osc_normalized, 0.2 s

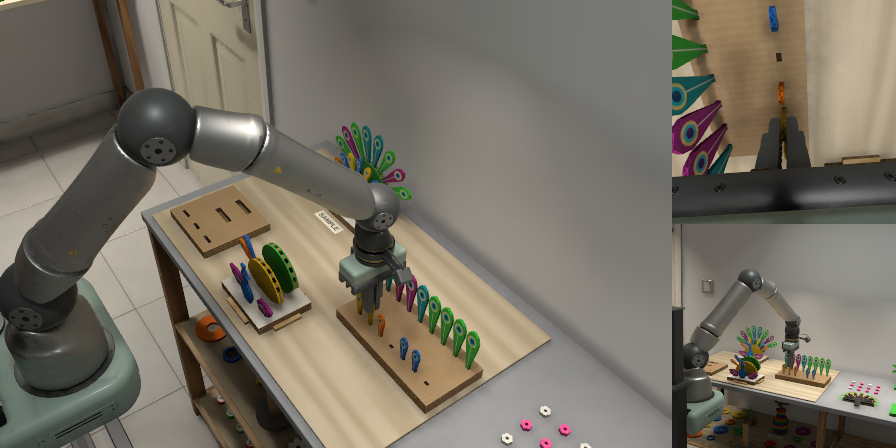R 525 -231 87, 0 0 -100, -100 1 0, 4. Camera 12 -855 971, 43 62 -65, 82 -58 0

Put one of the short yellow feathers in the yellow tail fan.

[-0.017, 0.008, 0.126, 0.000, 0.000, 0.000, 0.89]
